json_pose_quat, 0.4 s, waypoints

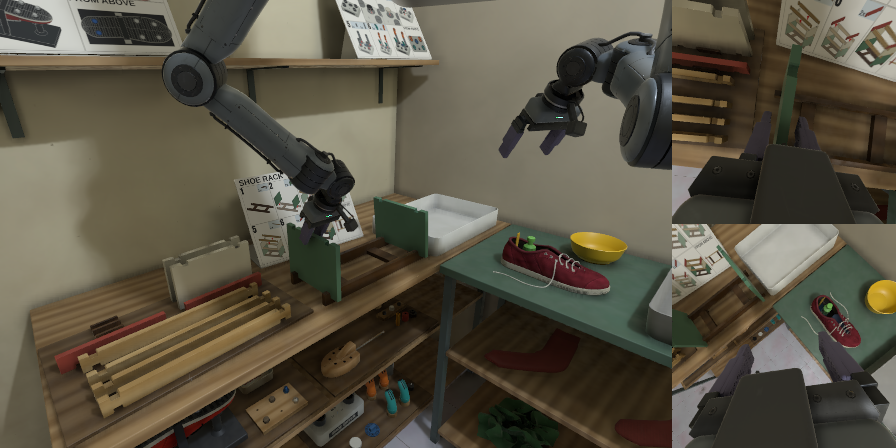R 329 -135 405, 49 28 -83, 50 -87 0, 94. L 241 363 172, 26 45 -85, 86 -51 -1, 36. Base. Camera -595 -2 565, 88 31 -37, 32 -95 -3
{"right": {"position": [0.329, -0.135, 0.405], "rotation": [0.075, -0.923, -0.247, -0.284], "gripper": 0.094}, "left": {"position": [0.241, 0.363, 0.172], "rotation": [0.137, -0.837, -0.474, -0.236], "gripper": 0.036}, "base": [0.000, 0.000, 0.000]}

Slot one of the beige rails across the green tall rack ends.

{"right": {"position": [0.329, -0.135, 0.406], "rotation": [0.073, -0.925, -0.244, -0.283]}, "left": {"position": [0.235, 0.364, 0.200], "rotation": [0.131, -0.839, -0.474, -0.235]}, "base": [0.000, 0.000, 0.001]}
